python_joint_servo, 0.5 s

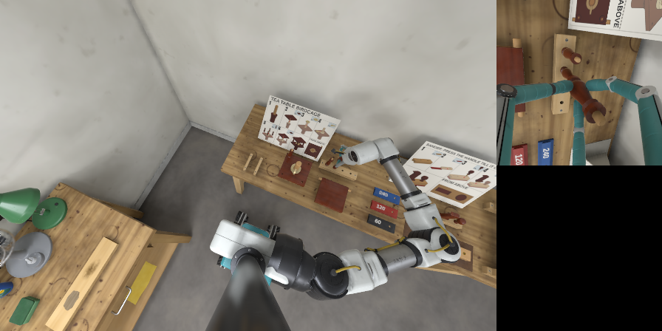R joints 73 60 -78 99 -114 74 -114, 600 -289 1013, 36 -4 -93, 84 -42 35, 19, tips 0 -16 198, 14 8 199, -14 8 199. Torso joints 483. Base. Camera 29 10 1982, 33 14 -93, 38 -93 -1
arm.servo_j([1.283, 1.043, -1.361, 1.732, -1.998, 1.291, -1.983])
arm.gripper.move(0.019)
arm.move_thumb(0.000, -0.016, 0.198)
arm.move_index(0.014, 0.008, 0.199)
arm.move_middle(-0.014, 0.008, 0.199)
torso.move(0.483)
base.move(0.000, 0.000, 0.000)

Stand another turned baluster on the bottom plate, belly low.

arm.servo_j([1.264, 0.884, -1.388, 1.887, -2.089, 1.362, -1.823])
arm.gripper.move(0.005)
arm.move_thumb(0.000, 0.001, 0.192)
arm.move_index(-0.011, -0.007, 0.188)
arm.move_middle(0.011, -0.004, 0.188)
